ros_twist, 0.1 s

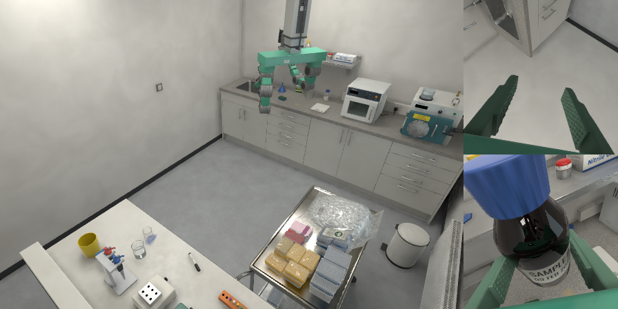R 557 -419 638, 27 -86 -42, -95 -30 0, 69. L 407 168 413, 85 7 -53, -37 79 -48, 64. Base. Camera -2165 1249 1437, 78 -25 -57, -30 -95 -1

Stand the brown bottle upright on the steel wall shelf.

right_twist: {linear: {x: 0.000, y: 0.000, z: 0.000}, angular: {x: 0.00, y: 0.00, z: 0.00}}
right_gripper: {position: 0.059}
left_twist: {linear: {x: 0.000, y: 0.000, z: 0.000}, angular: {x: 0.00, y: 0.00, z: 0.00}}
left_gripper: {position: 0.064}
cmd_vel: {linear: {x: 0.012, y: -0.128}, angular: {z: -0.22}}
